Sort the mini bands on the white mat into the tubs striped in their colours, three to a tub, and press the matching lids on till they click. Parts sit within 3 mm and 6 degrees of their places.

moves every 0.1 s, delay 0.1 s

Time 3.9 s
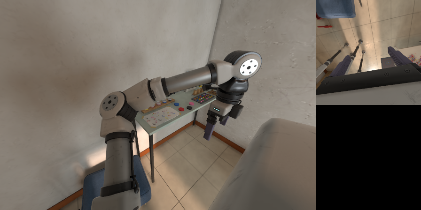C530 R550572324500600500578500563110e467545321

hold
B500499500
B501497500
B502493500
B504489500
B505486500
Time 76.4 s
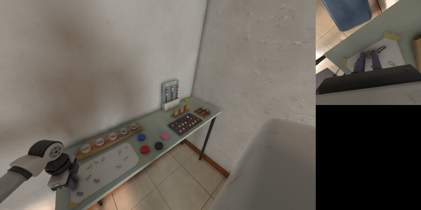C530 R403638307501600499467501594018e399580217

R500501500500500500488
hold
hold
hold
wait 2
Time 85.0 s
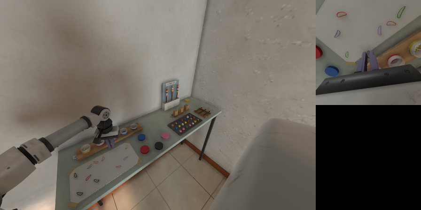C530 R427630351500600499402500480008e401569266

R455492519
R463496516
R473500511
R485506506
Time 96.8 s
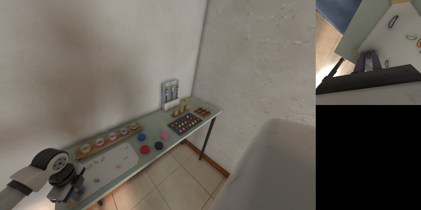C530 R414638297500600499501501600018e402580209

hold
hold
hold
R500501500500500500497
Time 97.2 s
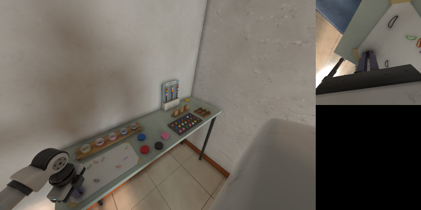C530 R414638298500600499501501600009e402580209

R500501500500500500497
R500501500500500500497
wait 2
R500494500
R501488502
R506487516500496500500
R513490532500492500500
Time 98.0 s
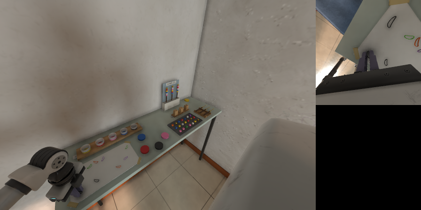C530 R415635298500600500501500600008e402579209

R517494544500490500500
R519496548500490500500e489497556
R520497549500490500500
R520498550501490500500
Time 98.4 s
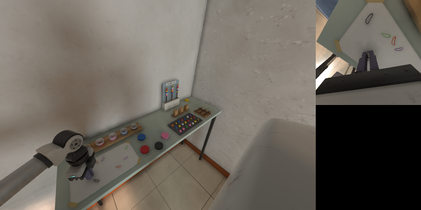C530 R421632314500600499488501599008e397576228

R520498550501490500500
R520497549500490500500
R520496549500490500500
R520496550501490500500
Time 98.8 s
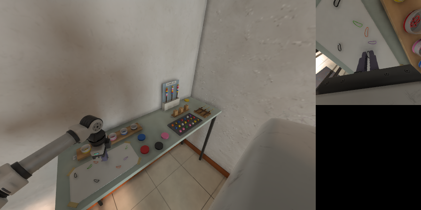C530 R429632335500600499473501596008e397575252

R520496550501490500500
R520495549501490500500
R519495549501490500500
R519494549501490500500
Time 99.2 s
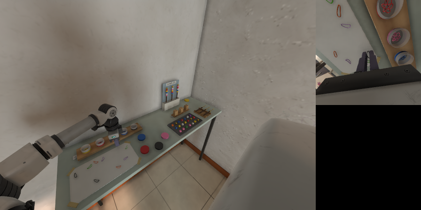C530 R438630357500600499459501591008e403573274

R520495549500490501500
R520495549500490501500
R519496548501490500500
R517497545501490500500
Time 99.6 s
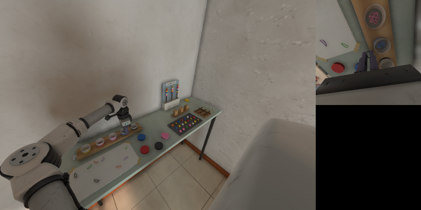C530 R446628378500600498446501584008e414572294

R514500537501491500500
R511502528501492500500
R505506515
R501510505
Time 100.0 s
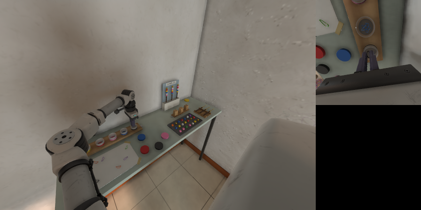C530 R452627393500600499435501576008e426572308

R499517500
R499521500
R499517500
R500510500
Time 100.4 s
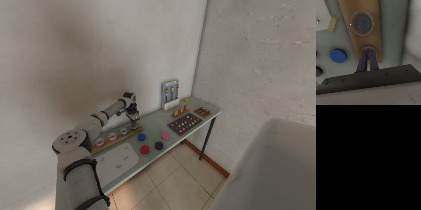C530 R452634395500600499434501575008e427575309

R500505500
R500502500
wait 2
R500500500500499500504
hold
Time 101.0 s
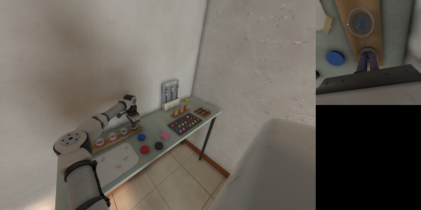C530 R452637395500600499434500576008e427577309

hold
hold
hold
hold
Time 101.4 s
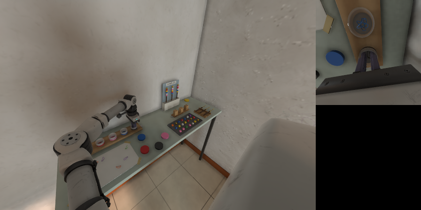C530 R452637395500600499434500575012e427577309

hold
R500496500
R500490500
R500480500
R499474497500501500500
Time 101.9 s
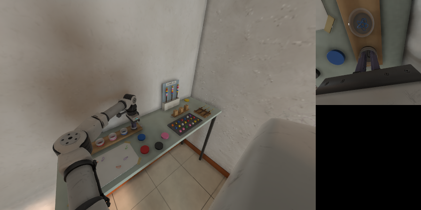C530 R452635395500600499434500575012e427576309

R495478483500505500500
R489487468500510500506e474496474
R485496457500512500500
R485501453500512500500
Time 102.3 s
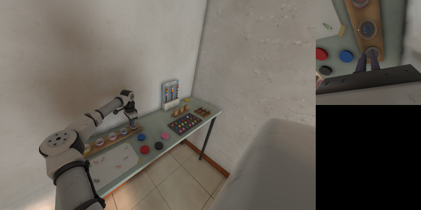C530 R450626388500600500439500580012e422572303

R485506451499512500500
R485508451499512500500
R484509452499512500500
R484509451499513499500
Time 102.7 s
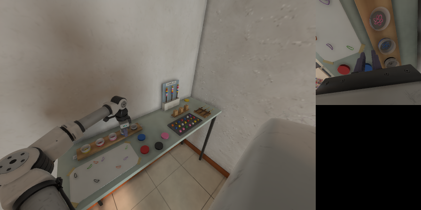C530 R444628368499600500454500589018e408572286

R484508451499513499500
R484507451500512500500
R485507451500512500500
R485506451499512500500
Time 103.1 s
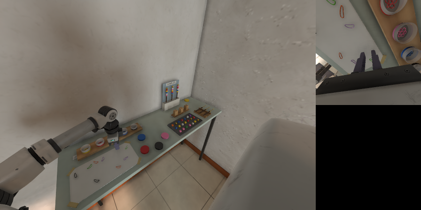C530 R437631347500600500471500596018e400574266

R484505451499512500500
R484504451499512500500
R485504453499512499500
R486504456499512499500e501510450
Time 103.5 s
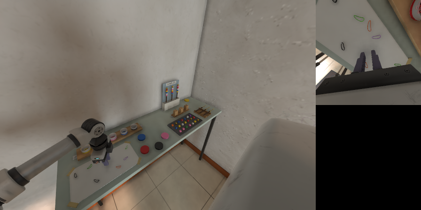C530 R431633326500600500489500599018e396576243

R489504464500511500500e503509458
R492504473500509500500
R495504485499505500500
R498504495
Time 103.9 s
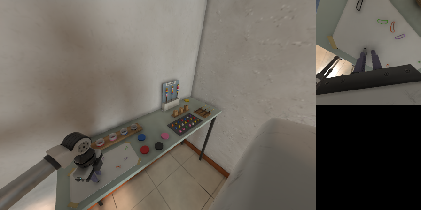C530 R426635311500600501505499600018e398579225

hold
R500501500
hold
hold
R500505501
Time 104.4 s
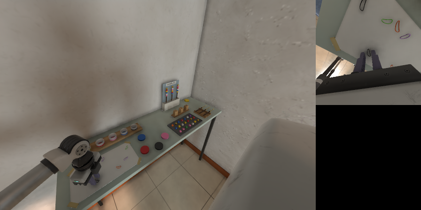C530 R426636309500600500506500600018e398580224

R500509501
R500507500
R500503500
hold
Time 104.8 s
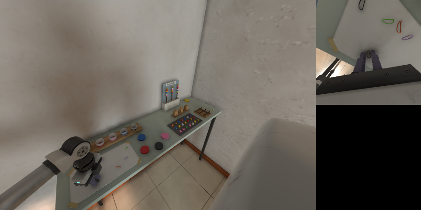C530 R426638310500600499506501600018e398581224

hold
R500500500500500500488
hold
R500501500
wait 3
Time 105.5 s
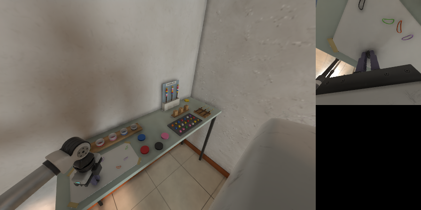C530 R426639310500600500506500600009e398581224

hold
R500501500500500500497
R500501500500500500497
R500501500500500500497
hold
R500500500
R500494500
R501488503500499500500
R505487516500493500500
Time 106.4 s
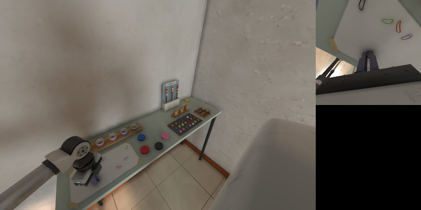C530 R426637310500600500506500600008e398580224

R510490531500485500500
R514493542500478500500
R515495547500473500500
R516497549500469500500
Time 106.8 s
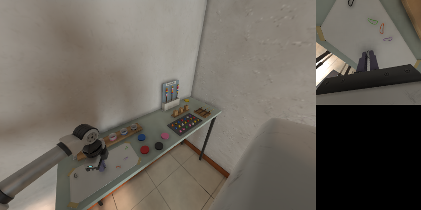C530 R430633323500600499482501598008e396577237

R516497549500468500500
R516496549501467500500
R516496548501467501500
R515496548500467501500
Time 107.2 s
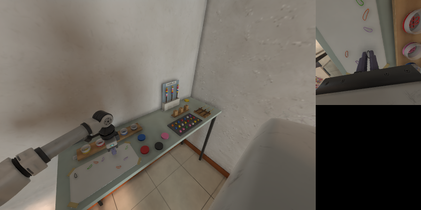C530 R437632344500600499439501579008e399573260

R515496548500467500500
R515495548501467500500
R516494548501467500500
R516494549501468500500
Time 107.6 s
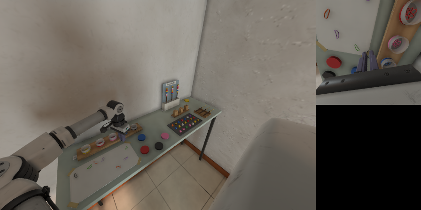C530 R443630365500600499409501541008e406571281

R515495548501468501500e528501542
R514496547500471501500
R514497544500475500500
R511499536501481500500
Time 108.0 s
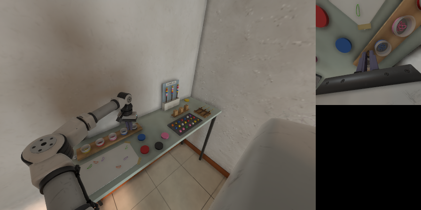C530 R449627385500600498400500498008e418570299

R508502526501486501500
R504506514501492501500
R501510505
R499515501
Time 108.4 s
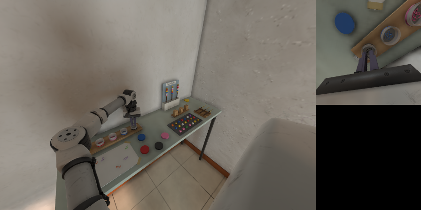C530 R452629394499600499402499480008e427571309

R499517500
R500514500
R500509500
R500504500
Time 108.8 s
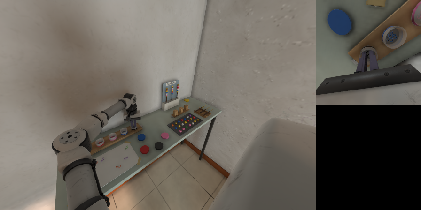C530 R452635395499600499402499480008e427574309

hold
hold
R500500500500500500504
hold
hold
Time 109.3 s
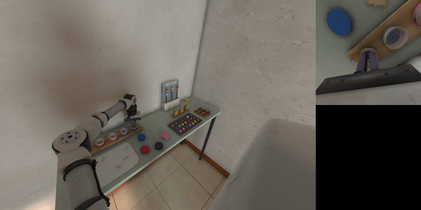C530 R452635395499600499402499481008e427575309

hold
hold
hold
R500496500
R500491500
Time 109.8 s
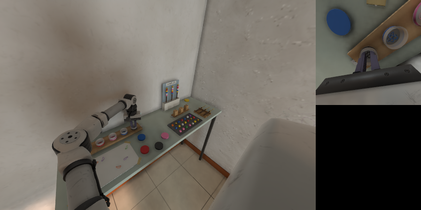C530 R452635395499600499402499481012e427574309

R500482500
R498477497
R489481485500496499500
R479489470500491499506
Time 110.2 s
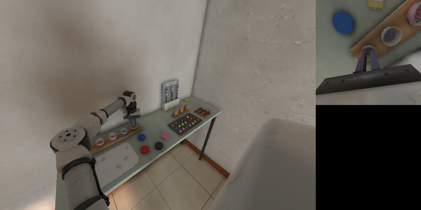C530 R452629394499600499402499481012e427571308

R472496460500489500500
R470501456500490500500
R468504455499490500500
R468506455499489500500
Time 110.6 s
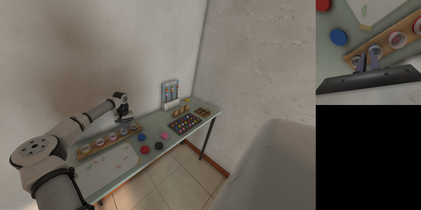C530 R442626379500600500406500467018e414568293

R468507455499489500500
R468508455500490500500
R468508455500490500500
R469508454499489499500
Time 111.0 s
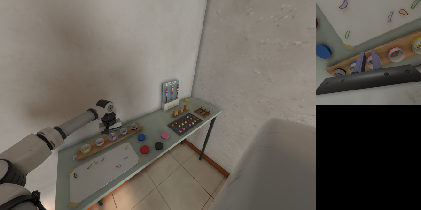C530 R428629360500600500412500453018e403568273

R469507455499489499500
R469507455499490500500e491503452
R468506455500490500500e494503452
R468505455500490500500e497502452
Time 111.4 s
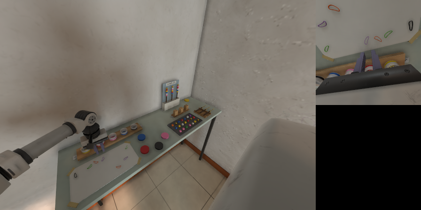C530 R415632340500600500420500440018e398568252

R469504456499489500500e499503453
R471504458499490500500e502502457
R476503466500491500500
R483503475500492500500
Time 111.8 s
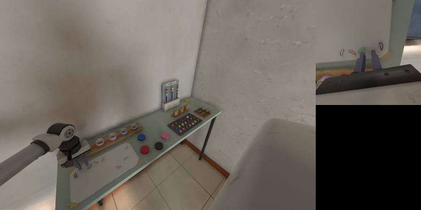C530 R402634322500600500430500428018e398570232

R491504487
R497505496499498500500
hold
hold
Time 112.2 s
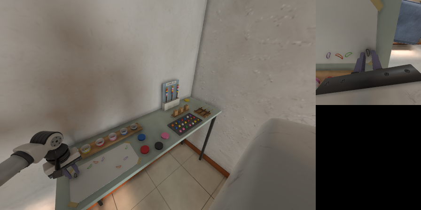C530 R398635315501600500436500423018e399570225

hold
R500505500
R500509500500499500500
R500507500
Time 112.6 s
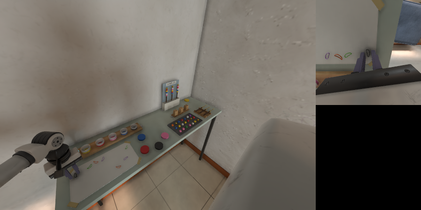C530 R398637315501600499436500423018e398570226

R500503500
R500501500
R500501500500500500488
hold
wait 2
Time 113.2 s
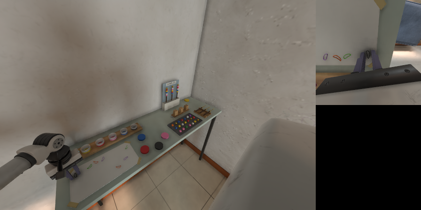C530 R398638315501600499437500422018e398571226

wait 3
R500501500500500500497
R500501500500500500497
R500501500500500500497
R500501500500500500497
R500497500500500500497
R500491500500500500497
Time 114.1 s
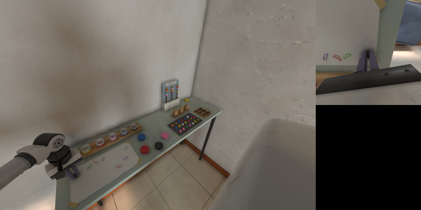C530 R398638315501600499437500422009e398571226

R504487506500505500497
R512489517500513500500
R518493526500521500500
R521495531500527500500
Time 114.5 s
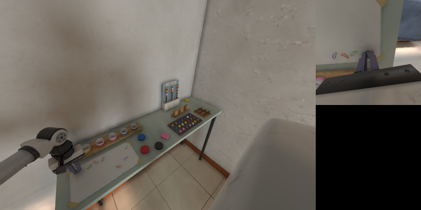C530 R401634320500600499428500431009e398569229

R523496533500531500500
R524497534501534500500
R523498533501535500500
R523497533500535500500
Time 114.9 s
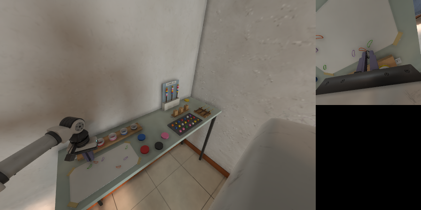C530 R410632333500600499404500471009e397569243

R523496533500536500500
R524495533500536500500
R523494533501536500500
R523493533501535500500
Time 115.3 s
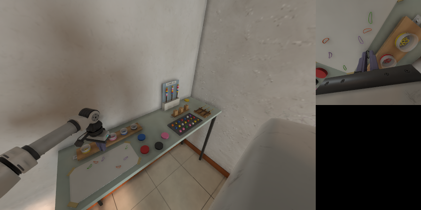C530 R420630348500600499403500523009e399570259

R523494533500535500500
R523495533500536500500
R523496533500536500500
R523497533500536500500
